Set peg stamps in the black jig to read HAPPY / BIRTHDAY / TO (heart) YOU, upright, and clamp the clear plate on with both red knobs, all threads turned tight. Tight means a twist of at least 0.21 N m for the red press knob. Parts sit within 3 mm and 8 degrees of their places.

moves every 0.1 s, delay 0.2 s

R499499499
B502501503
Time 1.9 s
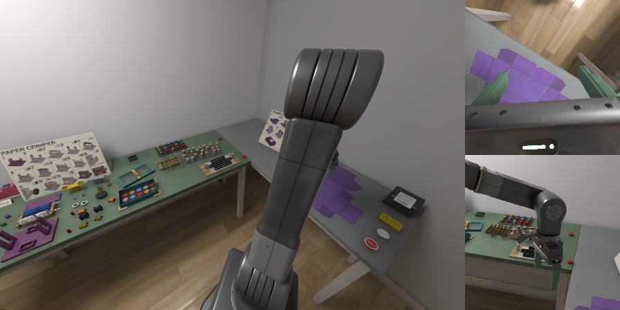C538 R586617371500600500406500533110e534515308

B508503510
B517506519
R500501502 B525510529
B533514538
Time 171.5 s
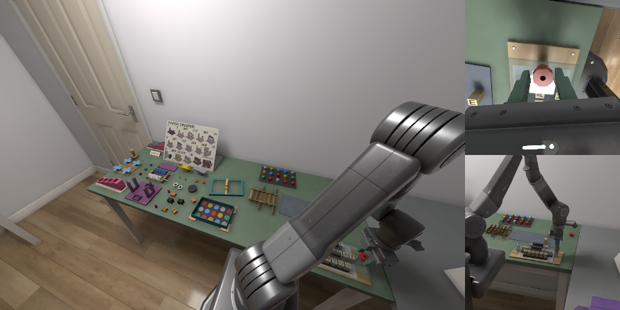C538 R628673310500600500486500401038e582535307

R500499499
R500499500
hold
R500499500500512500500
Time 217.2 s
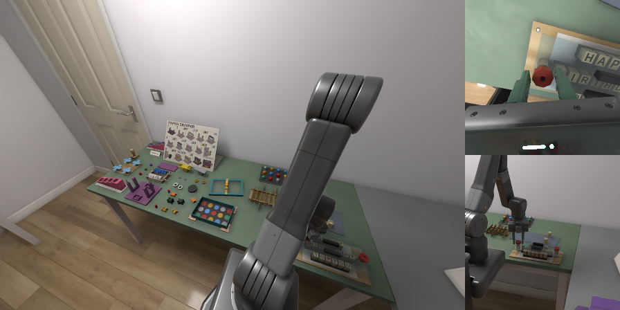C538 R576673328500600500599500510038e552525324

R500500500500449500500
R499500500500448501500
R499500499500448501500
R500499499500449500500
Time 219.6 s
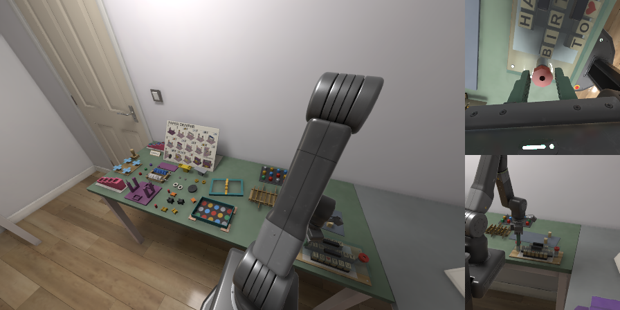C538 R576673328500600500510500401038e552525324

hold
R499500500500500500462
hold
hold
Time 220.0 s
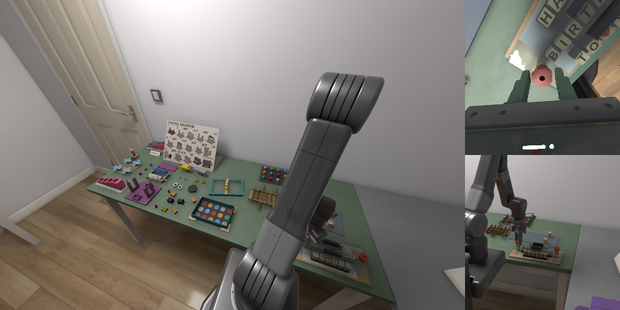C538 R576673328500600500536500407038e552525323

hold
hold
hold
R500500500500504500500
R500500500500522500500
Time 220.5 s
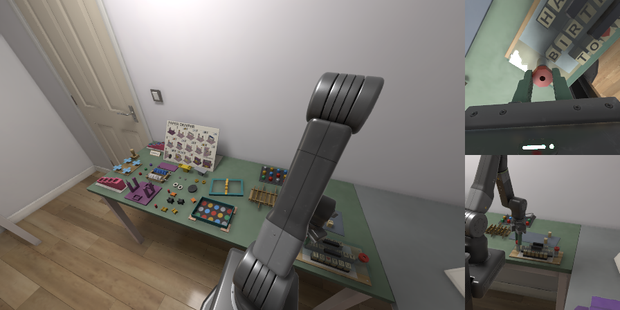C538 R576673328500600500536500407029e552525324

R500500500500541500500
R500500500500550500500
R500500500500552500500
R500500499500552500500
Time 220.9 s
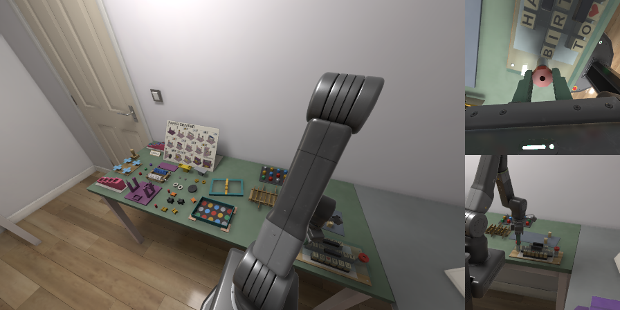C538 R576673328500600500495500400028e553525324

R500499499500551500500
R500499499500551500500
R499499499500552500500
R499499499500552500500
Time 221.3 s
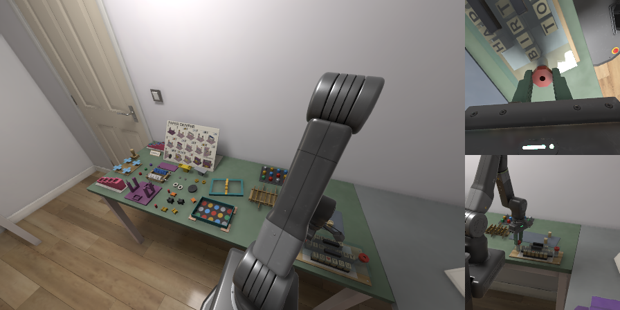C538 R576673328500600500426500433028e553525323

R499499499500552500500
R499499499500552500500
R499499499500551500500
R499499499500551500500
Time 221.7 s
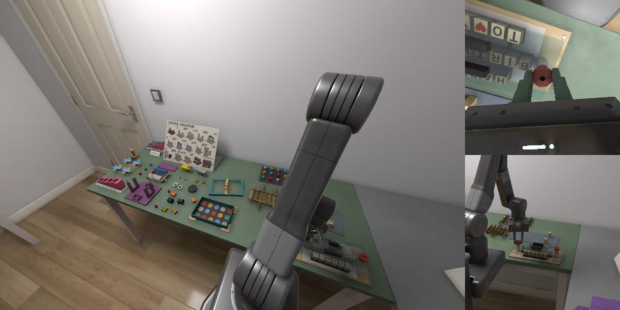C538 R576674328500600500400500505028e552525323

R499499499500552500500
R499499499500552500500
R499499499500552500500
R499499499500552500500
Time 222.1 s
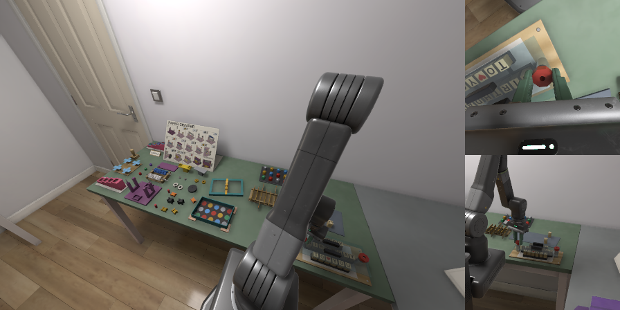C538 R576674328500600500433500574028e552525324

R499499499500552500500
R499499499500552500500
R499499500500551500500
R499499500500551500500
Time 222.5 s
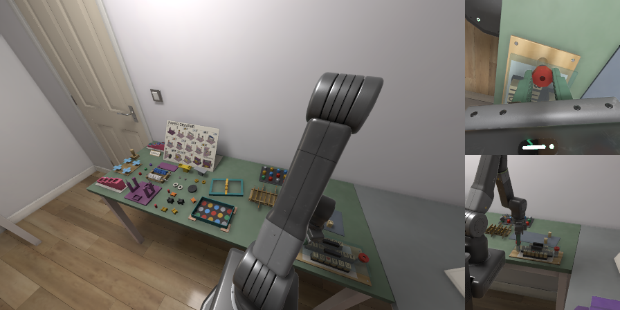C538 R576674328500600500505500600028e552525324

R499499500500552500500
R499499500500552500500
R499499500500552500500
R499499500500552500500
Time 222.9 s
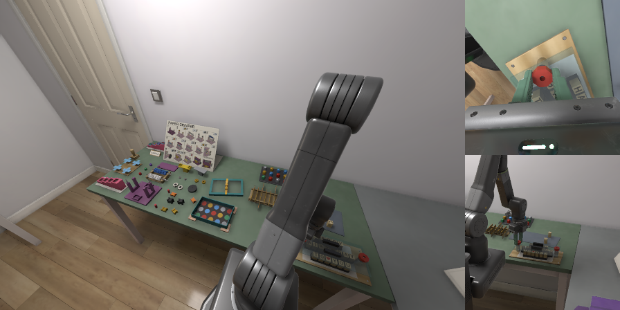C538 R576674328500600500574500567028e552526324

R499499500500552500500
R499499500500551500500
R499499500500548500500
R499499500500530500500
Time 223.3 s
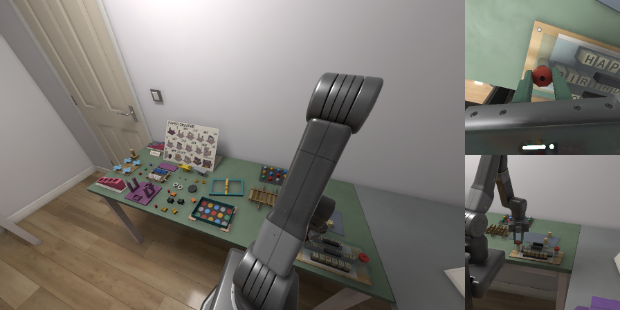C538 R576674328500600500600500495028e552526324

R500499500500511500500
hold
hold
R499499500500499500510
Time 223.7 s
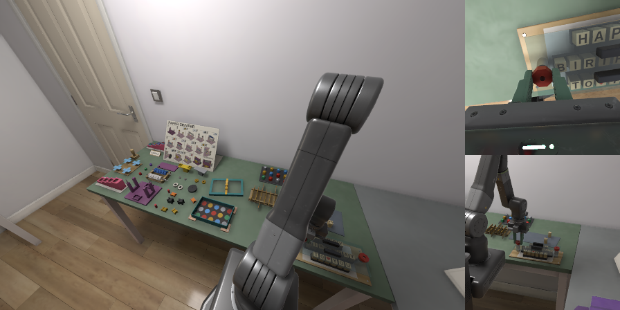C538 R576674328500600500591500459028e553526324

R499499500500499500509
hold
hold
R500499499500497500500
R500499499500479500500
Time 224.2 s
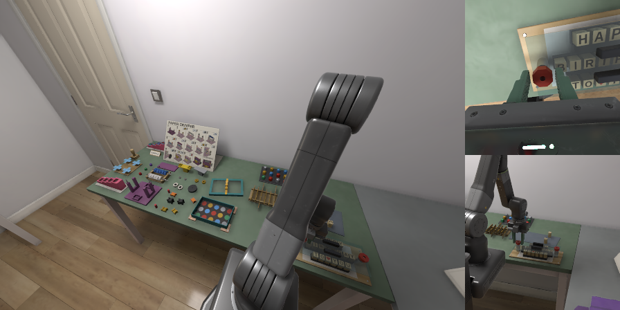C538 R576674328500600500592500460038e552526324

R499499499500459500500
R499500500500450500500
R499500500500448500500
R500500500500448500500
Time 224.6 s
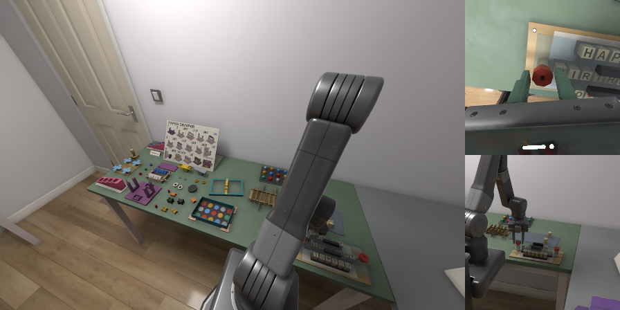C538 R576673328500600500600500500038e552525323

R500499499500448500500
R499499499500449500500
R499500499500449500500
R500500500500448500500
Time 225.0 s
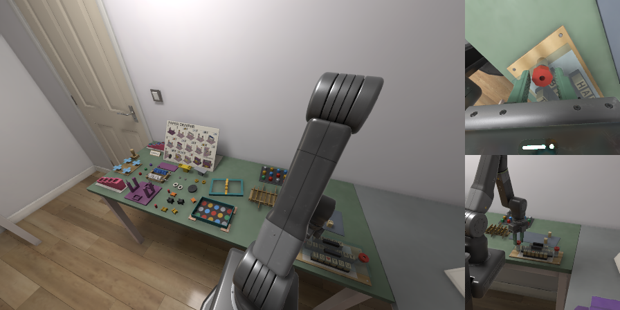C538 R576673328500600500570500571038e552525324

R500500500500448500500
R499499500500448500500
R499499499500448500500
R500500499500449500500
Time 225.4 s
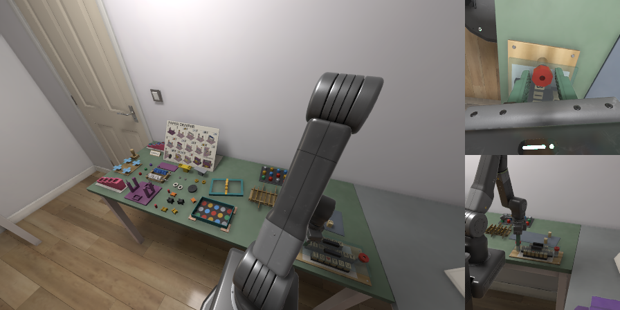C538 R576673328500600500500500600038e552525324

R500500500500449500500
R499500500500448500500
R499499499500448500500
R499499499500449500500
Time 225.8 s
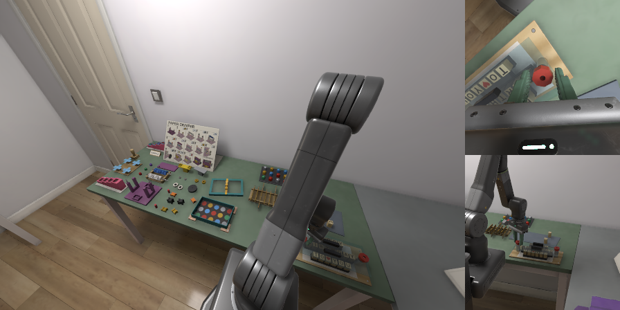C538 R576673328500600500429500570038e552525324

R500500500500449500500
R500500500500448500500
R500500500500448500500
R499499500500448500500
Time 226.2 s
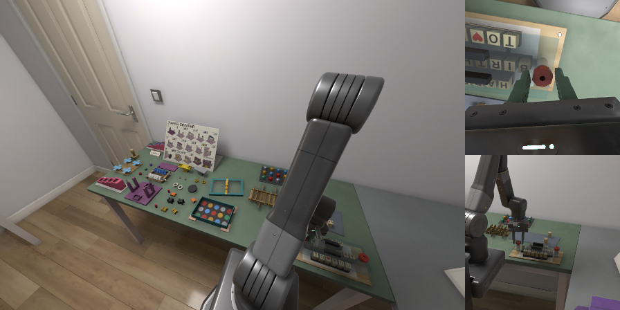C538 R576673328500600500400500500038e552525323

R499499499500448499500
R499500499500449499500
R500500500500449500500
R500500500500448500500
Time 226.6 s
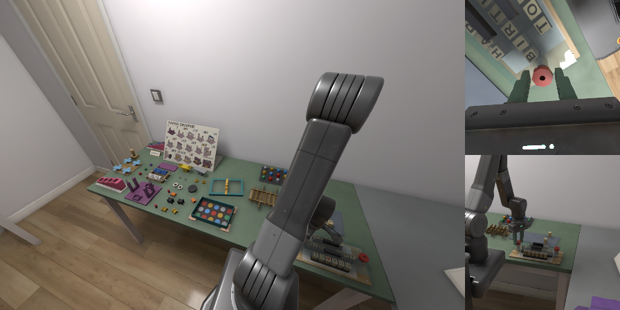C538 R576673328500600500430500429038e552525323

R500499499500448500500
R499499499500449500500
R499500500500452500500
R499500500500470500500
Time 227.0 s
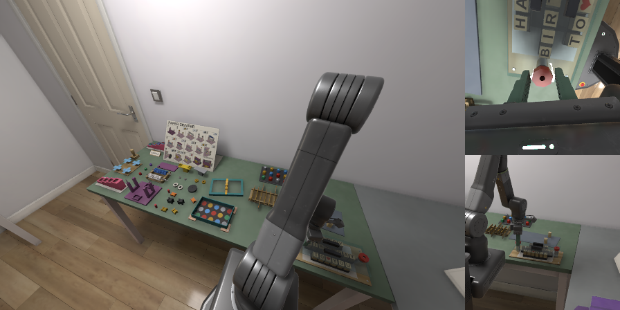C538 R576673328500600500501500400038e552525324

R500500500500490500500
hold
R499499499500500500462
R499499499
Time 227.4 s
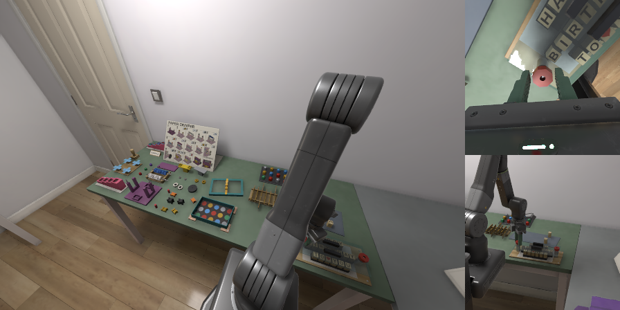C538 R576674328500600500536500407037e552525324

hold
hold
hold
hold
